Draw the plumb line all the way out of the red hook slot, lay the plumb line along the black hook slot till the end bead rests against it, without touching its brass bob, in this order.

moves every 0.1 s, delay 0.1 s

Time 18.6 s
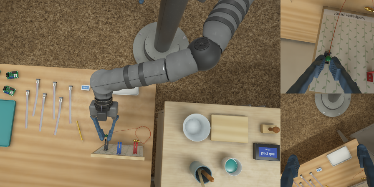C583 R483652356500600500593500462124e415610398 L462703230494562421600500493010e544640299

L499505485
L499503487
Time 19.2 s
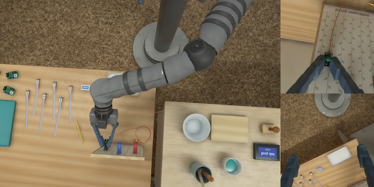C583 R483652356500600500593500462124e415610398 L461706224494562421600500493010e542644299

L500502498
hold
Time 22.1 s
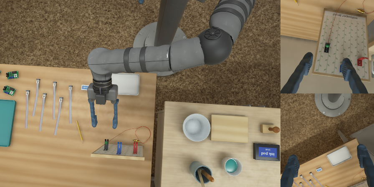C583 R483652356500600500593500462124e415610398 L463691245494562421600500493062e547628300

done
